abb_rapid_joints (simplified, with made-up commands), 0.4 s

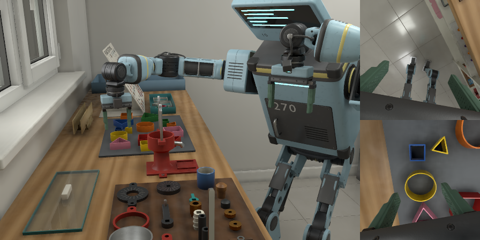R joints -48 118 80 69 95 -92 130, 563 -525 915, 0 0 -100, -84 55 0, 76. L joints 145 30 -85 109 115 -98 82, 421 99 1051, 0 0 -100, 0 -100 0, 110. Torso joints 347. Base. Camera 1476 542 1328, -74 -61 -28, -63 77 -2
T_ROB_R: MoveAbsJ [-47.5,118.0,80.3,69.0,95.0,-92.0,129.8], v10, fine, tool0;
T_ROB_R: g_MoveTo 76.3;
T_ROB_L: MoveAbsJ [144.7,30.3,-85.3,109.4,114.9,-98.4,81.9], v10, fine, tool0;
T_ROB_L: g_MoveTo 110.0;
Set_torso [347.3];
Set_base [0.0,0.0,0.0];

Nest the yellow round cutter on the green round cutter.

T_ROB_R: MoveAbsJ [-49.3,117.7,79.3,70.0,95.1,-89.1,130.4], v60, fine, tool0;
Set_base [0.1,-0.1,0.0];
